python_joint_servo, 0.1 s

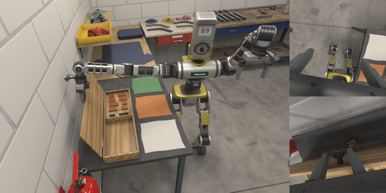R joints 128 57 77 13 -106 -97 10, 278 -765 1070, 16 -8 -98, -98 -10 -15, 44. L joints 151 5 -140 42 -24 115 -156, 444 139 1288, 0 0 -100, 0 -100 0, 110. Torso joints 352. Base. Camera 1197 -352 1793, -78 -2 -62, 1 100 -5
right.servo_j([2.233, 1.002, 1.350, 0.235, -1.859, -1.701, 0.177])
right.gripper.move(0.044)
left.servo_j([2.631, 0.086, -2.438, 0.738, -0.425, 2.006, -2.718])
left.gripper.move(0.110)
torso.move(0.352)
base.move(0.000, 0.000, 0.000)

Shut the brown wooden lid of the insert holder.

right.servo_j([2.181, 0.976, 1.306, 0.302, -1.777, -1.695, 0.142])
left.servo_j([2.631, 0.087, -2.438, 0.741, -0.425, 2.005, -2.718])
